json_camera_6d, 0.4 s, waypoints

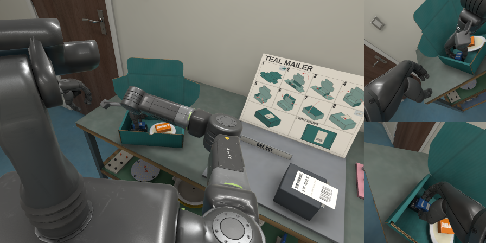R -186 12 911, -3 76 64, -10 -64 76, 33, tips 14 23 125, 24 70 125, 6 71 125, -10 42 58, -22 41 52. L -373 -62 813, 6 65 76, -50 68 -54, 28, tips 15 -25 124, 23 -68 125, 6 -69 125, -10 -40 66, -22 -39 60. Base. Camera 1441, 3 -76 -65
{"right": {"position": [-0.186, 0.012, 0.911], "rotation": [-0.995, 0.041, -0.091, -0.096, -0.644, 0.759], "gripper": 0.033, "thumb": [0.014, 0.023, 0.125], "index": [0.024, 0.070, 0.125], "middle": [0.006, 0.071, 0.125], "ring": [-0.010, 0.042, 0.058], "little": [-0.022, 0.041, 0.052]}, "left": {"position": [-0.373, -0.062, 0.813], "rotation": [0.864, 0.343, -0.368, -0.499, 0.676, -0.542], "gripper": 0.028, "thumb": [0.015, -0.025, 0.124], "index": [0.023, -0.068, 0.125], "middle": [0.006, -0.069, 0.125], "ring": [-0.010, -0.040, 0.066], "little": [-0.022, -0.039, 0.060]}, "base": [0.000, 0.000, 0.000]}

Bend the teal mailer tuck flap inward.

{"right": {"position": [-0.185, 0.010, 0.910], "rotation": [-0.996, 0.036, -0.083, -0.087, -0.644, 0.760], "gripper": 0.033, "thumb": [0.015, 0.023, 0.124], "index": [0.024, 0.071, 0.125], "middle": [0.006, 0.071, 0.125], "ring": [-0.010, 0.040, 0.066], "little": [-0.022, 0.040, 0.058]}, "left": {"position": [-0.373, -0.062, 0.813], "rotation": [0.864, 0.343, -0.368, -0.499, 0.676, -0.542], "gripper": 0.028, "thumb": [0.015, -0.025, 0.125], "index": [0.023, -0.069, 0.126], "middle": [0.006, -0.068, 0.126], "ring": [-0.010, -0.040, 0.066], "little": [-0.021, -0.039, 0.059]}, "base": [0.000, 0.000, 0.000]}
